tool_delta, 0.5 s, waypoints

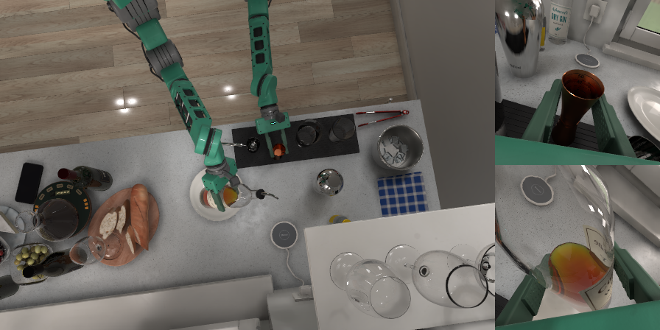R -62 1218 27, 22 71 -67, -56 -48 -68, 74. L 108 1274 182, 23 24 -94, -97 0 -24, 39. Base. Camera 2282, 0 99 12, 100 0 0

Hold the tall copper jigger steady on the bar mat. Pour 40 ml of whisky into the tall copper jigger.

R467472482520491460490 L500500500500500500490 B500500500
